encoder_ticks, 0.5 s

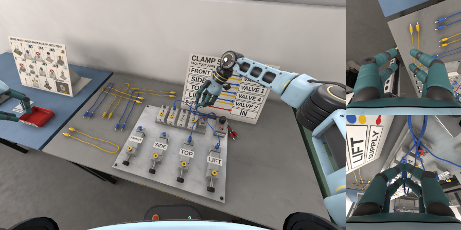R joints 85 32 -93 62 -67 77 10, 569 -142 138, -11 40 -91, -96 -27 -1, 0, tips 19 -3 132, 19 8 133, -19 10 133, -19 -6 133. L joints 96 76 -88 67 -86 103 -43, 441 547 234, -8 -12 -99, 83 -56 0, 25, tips 19 20 131, 19 -20 131, -19 -20 131, -19 20 131. Torso joints 757. Base. Head -1 52. Camera 130 0 610, 62 -1 -79, -1 -100 0
3012,2415,985,2758,1285,2920,2162,0,19,-3,132,19,8,133,-19,10,133,-19,-6,133,3138,2915,1046,2810,1074,3218,1562,25,19,20,131,19,-20,131,-19,-20,131,-19,20,131,757,0,0,2048,2038,2638

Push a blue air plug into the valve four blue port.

2990,2405,975,2748,1270,2897,2156,0,19,13,124,19,-16,120,-19,-14,120,-19,19,119,3138,2916,1046,2810,1074,3218,1562,25,19,20,131,19,-20,132,-19,-20,132,-19,21,132,757,0,0,2048,2038,2638
